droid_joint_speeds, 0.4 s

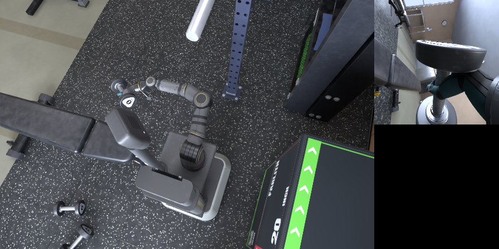R joints 3 77 83 94 0 29 -114, 263 511 725, -4 73 -68, -71 45 53, 0, tips 20 31 103, 18 39 102, 4 45 102. Torso joints 259. Camera -210 -201 2013, 30 20 -93, 34 -94 -10

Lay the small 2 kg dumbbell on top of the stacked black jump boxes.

[1.06, -0.65, 0.31, 0.21, -0.03, 0.04, 0.24, 1.00, 0.000, 0.000, 0.000, 0.000, 0.000, 0.000, 0.000, 0.000, 0.000, 0.000]
